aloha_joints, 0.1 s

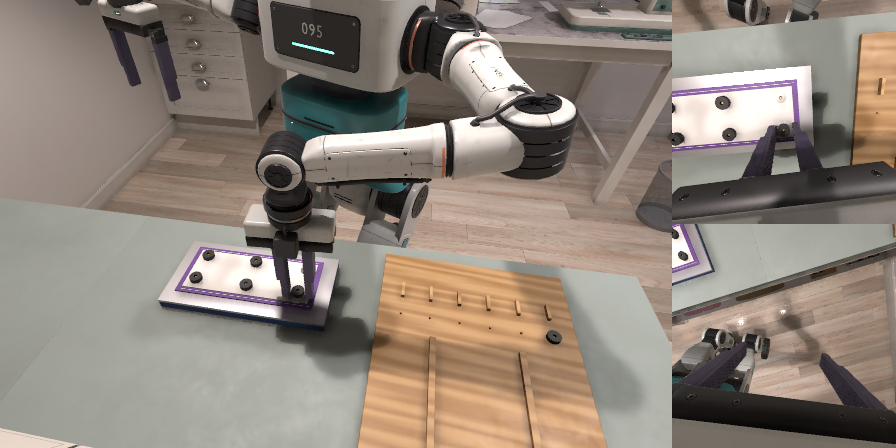R joints 122 80 -93 129 -67 108 -127, 299 -329 230, 0 0 -100, 0 -100 0, 128. L joints 91 42 -99 104 -91 82 -90, 451 181 48, 0 0 -100, -46 89 0, 29. Torso joints 324. Base. Camera 766 479 587, -61 -42 -67, -57 82 0
[1.594, 0.730, -1.732, 1.814, -1.592, 1.429, -1.574, 0.23, 2.134, 1.394, -1.624, 2.249, -1.166, 1.890, -2.221, 1.00, 0.324, 0.000, 0.000, 0.000]

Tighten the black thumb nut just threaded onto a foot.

[1.591, 0.729, -1.730, 1.812, -1.592, 1.430, -1.095, 0.23, 2.132, 1.395, -1.625, 2.251, -1.167, 1.888, -2.222, 1.00, 0.324, 0.000, 0.000, 0.000]
